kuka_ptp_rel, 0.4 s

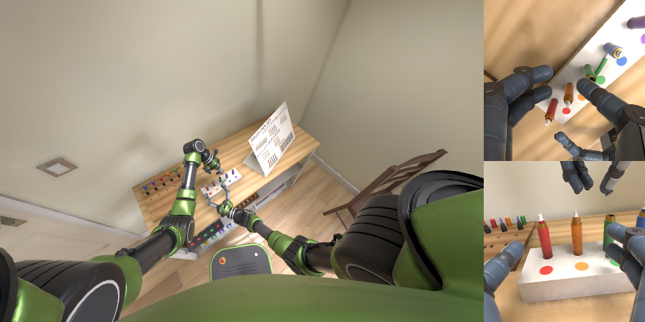R joints -35 -4 56 137 -47 -58, 472 86 78, 91 41 1, 41 -91 -1, 85, tips 0 -51 146, 12 50 147, -12 50 147. L joints -10 18 81 36 -103 78, 568 79 132, 13 4 -99, -45 -89 -9, 24, tips 0 21 145, 12 -20 146, -12 -20 146. Torso joints 747. Base. Camera 102 -11 939, 54 -8 -84, -15 -99 0

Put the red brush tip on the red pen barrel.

R: PTP_REL {A1 -3.95, A2 1.37, A3 -0.20, A4 2.89, A5 5.46, A6 0.25}
R: GRIP(49.2)
R: SET_thumb({thumb_x 0.0, thumb_y 14.0, thumb_z 0.2})
R: SET_index({index_x 0.0, index_y -13.9, index_z 0.1})
R: SET_middle({middle_x 0.0, middle_y -13.9, middle_z 0.1})
L: PTP_REL {A1 10.27, A2 -2.70, A3 2.68, A4 0.33, A5 8.22, A6 14.45}
L: GRIP(24.7)
